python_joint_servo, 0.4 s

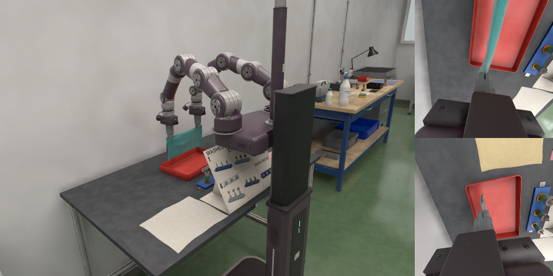R joints -9 58 4 74 0 44 94, 560 -113 220, 0 0 -100, -100 -9 0, 2. L joints -8 54 5 80 -1 40 -76, 542 122 220, 0 1 -100, -100 -9 0, 2. Torso joints 911. Base. Camera -696 1060 761, 67 -66 -34, -72 -70 -4
right.servo_j([-0.153, 1.004, 0.071, 1.296, -0.006, 0.772, 1.637])
right.gripper.move(0.002)
left.servo_j([-0.144, 0.945, 0.090, 1.404, -0.016, 0.703, -1.322])
left.gripper.move(0.002)
torso.move(0.911)
base.move(0.000, 0.000, 0.000)

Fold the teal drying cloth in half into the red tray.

right.servo_j([-0.154, 1.052, 0.065, 1.248, -0.006, 0.778, 1.637])
right.gripper.move(0.003)
left.servo_j([-0.141, 0.985, 0.089, 1.368, -0.016, 0.699, -1.324])
left.gripper.move(0.003)
